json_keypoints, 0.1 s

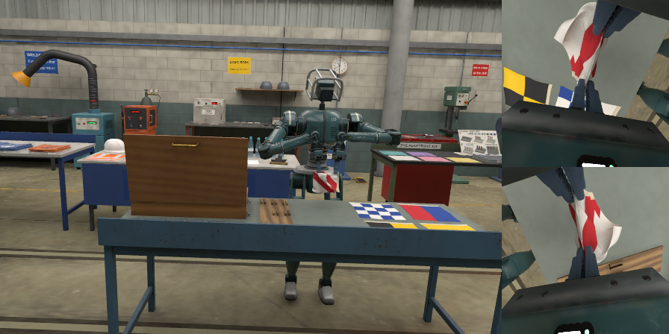R 368 -56 211, 25 14 -96, 97 -1 25, 4. L 373 37 212, 26 -15 -95, -96 1 -26, 4. Base. Camera 2491 -474 663, -98 1 -20, 0 100 3
{"right": {"points": [338.1, -72.4, 325.8, 356.2, -56.0, 207.7, 379.1, -56.3, 213.6]}, "left": {"points": [342.0, 55.0, 326.8, 361.3, 37.3, 209.0, 384.8, 37.0, 215.5]}, "base": [0.0, 0.0, 0.000]}

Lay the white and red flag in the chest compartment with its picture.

{"right": {"points": [338.0, -73.1, 325.7, 358.0, -56.8, 208.1, 377.4, -57.0, 213.1]}, "left": {"points": [342.0, 54.7, 326.9, 360.9, 37.1, 209.0, 385.3, 36.8, 215.7]}, "base": [0.0, -5.2, 0.000]}
